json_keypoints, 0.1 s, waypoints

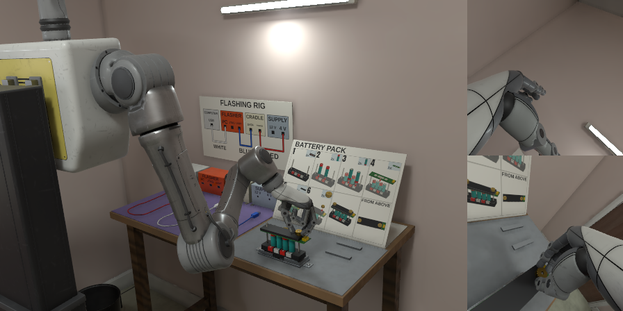R 469 -390 106, 0 -1 -100, 36 -93 1, 15, tips 16 35 134, 26 66 136, 7 65 135, -11 46 60. L 514 351 608, 81 -56 17, -47 -80 -36, 104, tips 9 10 133, 25 -112 135, 7 -113 135, -11 -113 131. Base. Camera -581 -920 662, 79 56 -27, 56 -82 -6
{"right": {"points": [468.3, -388.6, 225.5, 462.6, -373.4, 105.4, 475.1, -405.7, 105.7], "thumb": [16.0, 34.8, 133.6], "index": [25.8, 65.8, 135.7], "middle": [7.1, 65.5, 135.3], "ring": [-11.5, 46.3, 59.9]}, "left": {"points": [416.7, 418.0, 587.3, 484.9, 301.4, 585.5, 543.5, 400.6, 630.5], "thumb": [8.8, 9.9, 133.1], "index": [24.9, -112.5, 134.8], "middle": [6.5, -112.5, 135.3], "ring": [-11.4, -113.2, 131.3]}, "base": [0.0, 0.0, 0.000]}

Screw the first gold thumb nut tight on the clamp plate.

{"right": {"points": [469.1, -388.2, 225.3, 463.1, -372.3, 105.2, 476.2, -405.8, 105.5], "thumb": [16.1, 34.4, 133.4], "index": [25.5, 66.5, 135.5], "middle": [7.0, 66.2, 135.1], "ring": [-11.5, 46.1, 60.2]}, "left": {"points": [416.9, 417.9, 587.2, 485.1, 301.4, 585.4, 543.6, 400.6, 630.5]}, "base": [0.3, -0.2, -0.001]}
